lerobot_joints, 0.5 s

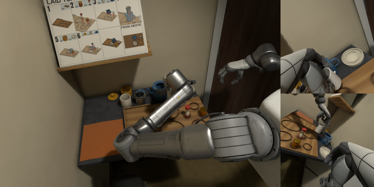R joints 34 56 -42 127 60 -54 7, 565 -142 1007, 9 15 -99, 52 84 17, 40, tips 14 23 134, 25 79 135, 6 79 135, -11 79 131. L joints 34 46 -45 127 21 -82 59, 607 177 1013, 13 -2 -99, -98 14 -13, 37, tips 14 -24 134, 25 -76 135, 7 -78 135, -11 -47 60. Torso joints 813. Base. Camera -147 487 1744, 73 -13 -67, -27 -96 -11
{"right_j1.pos": 33.8, "right_j2.pos": 55.9, "right_j3.pos": -41.6, "right_j4.pos": 126.6, "right_j5.pos": 60.4, "right_j6.pos": -54.3, "right_j7.pos": 7.4, "right_grip.pos": 38, "right_thumb_x.pos": 14.0, "right_thumb_y.pos": 22.9, "right_thumb_z.pos": 134.0, "right_index_x.pos": 24.6, "right_index_y.pos": 78.8, "right_index_z.pos": 135.3, "right_middle_x.pos": 6.4, "right_middle_y.pos": 78.6, "right_middle_z.pos": 135.1, "right_ring_x.pos": -11.2, "right_ring_y.pos": 79.1, "right_ring_z.pos": 131.4, "left_j1.pos": 33.8, "left_j2.pos": 46.3, "left_j3.pos": -45.3, "left_j4.pos": 127.0, "left_j5.pos": 20.6, "left_j6.pos": -82.5, "left_j7.pos": 59.3, "left_grip.pos": 36, "left_thumb_x.pos": 14.2, "left_thumb_y.pos": -23.8, "left_thumb_z.pos": 134.0, "left_index_x.pos": 25.4, "left_index_y.pos": -75.9, "left_index_z.pos": 135.0, "left_middle_x.pos": 7.0, "left_middle_y.pos": -78.2, "left_middle_z.pos": 135.3, "left_ring_x.pos": -11.2, "left_ring_y.pos": -46.8, "left_ring_z.pos": 60.1, "t1.pos": 812.9, "forward.pos": 0.0, "left.pos": 0.0, "turn_left.pos": 0.0}

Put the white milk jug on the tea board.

{"right_j1.pos": 33.7, "right_j2.pos": 55.8, "right_j3.pos": -41.7, "right_j4.pos": 126.6, "right_j5.pos": 60.3, "right_j6.pos": -54.2, "right_j7.pos": 7.4, "right_grip.pos": 39, "right_thumb_x.pos": 14.2, "right_thumb_y.pos": 22.4, "right_thumb_z.pos": 134.0, "right_index_x.pos": 24.5, "right_index_y.pos": 78.9, "right_index_z.pos": 135.4, "right_middle_x.pos": 6.4, "right_middle_y.pos": 78.1, "right_middle_z.pos": 135.0, "right_ring_x.pos": -11.3, "right_ring_y.pos": 79.7, "right_ring_z.pos": 131.4, "left_j1.pos": 36.9, "left_j2.pos": 33.4, "left_j3.pos": -55.9, "left_j4.pos": 127.7, "left_j5.pos": 10.3, "left_j6.pos": -93.4, "left_j7.pos": 65.9, "left_grip.pos": 22, "left_thumb_x.pos": 14.2, "left_thumb_y.pos": -38.8, "left_thumb_z.pos": 131.0, "left_index_x.pos": 24.5, "left_index_y.pos": -69.4, "left_index_z.pos": 133.5, "left_middle_x.pos": 6.9, "left_middle_y.pos": -70.5, "left_middle_z.pos": 133.3, "left_ring_x.pos": -11.1, "left_ring_y.pos": -46.3, "left_ring_z.pos": 60.2, "t1.pos": 813.5, "forward.pos": 0.0, "left.pos": 0.1, "turn_left.pos": 0.0}
